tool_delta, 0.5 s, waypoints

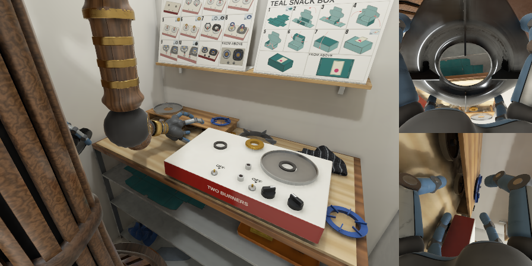R -34 486 981, 76 29 59, 59 -68 -43, 109, tips 0 -64 179, 64 0 179, 0 65 179, -65 0 179. L -562 415 666, 12 98 13, -99 13 -5, 195, tips 0 126 167, 127 0 167, 0 -127 167, -127 0 167. Base. Camera 1362, -1 47 88, 100 1 0

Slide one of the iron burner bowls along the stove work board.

R507509546501499500501t500500500i500500500m500500500r500500500 L500500499500500500500t495458511i434500513m501567512r563499512 B500500500
